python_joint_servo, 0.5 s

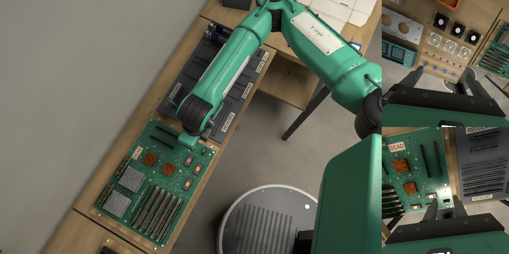R joints 74 48 -87 121 -104 88 -94, 471 -190 76, 0 -1 -100, -22 -98 1, 39. L joints 91 65 -82 115 94 -98 51, 511 333 224, 0 0 -100, 0 -100 0, 110. Torso joints 639. Base. Camera 399 97 981, 10 -33 -94, -96 -27 0
right.servo_j([1.298, 0.846, -1.516, 2.119, -1.808, 1.541, -1.646])
right.gripper.move(0.039)
left.servo_j([1.582, 1.129, -1.428, 2.007, 1.639, -1.708, 0.884])
left.gripper.move(0.110)
torso.move(0.639)
base.move(0.000, 0.000, 0.000)

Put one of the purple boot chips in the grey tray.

right.servo_j([1.242, 0.698, -1.565, 2.053, -1.895, 1.508, -1.555])
left.servo_j([1.583, 1.130, -1.426, 2.008, 1.641, -1.709, 0.884])
